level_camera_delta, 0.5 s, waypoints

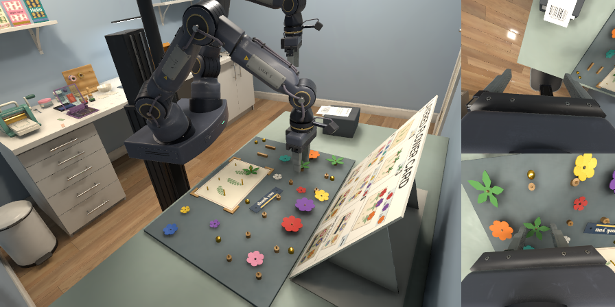R 159 482 668, 0 100 0, -61 0 -79, 50. L 211 294 1045, 0 100 0, -36 0 -93, 110. Base. Camera 522, -7 53 84, 99 13 0

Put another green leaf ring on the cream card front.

R434466485500554500498 L500500500500500500500 B500500500
